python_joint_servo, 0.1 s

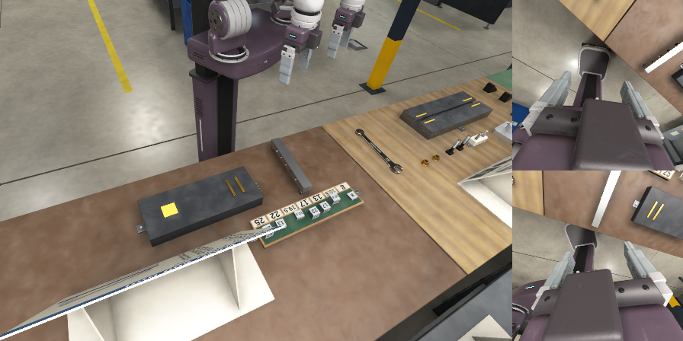R joints 14 -5 10 121 0 54 -14, 327 -257 311, 0 0 -100, 0 -100 0, 94. L joints -33 9 9 109 0 53 32, 351 1 294, 0 0 -100, 0 -100 0, 94. Torso joints 791. Base. Camera 612 -930 700, -31 59 -74, 83 55 9
right.servo_j([0.239, -0.086, 0.175, 2.116, -0.001, 0.938, -0.239])
right.gripper.move(0.094)
left.servo_j([-0.568, 0.153, 0.160, 1.899, 0.001, 0.930, 0.567])
left.gripper.move(0.094)
torso.move(0.791)
base.move(0.000, 0.000, 0.000)

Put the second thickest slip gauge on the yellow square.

right.servo_j([0.236, -0.092, 0.175, 2.121, -0.001, 0.937, -0.235])
left.servo_j([-0.567, 0.147, 0.161, 1.905, 0.001, 0.928, 0.566])
base.move(0.010, -0.018, 0.054)
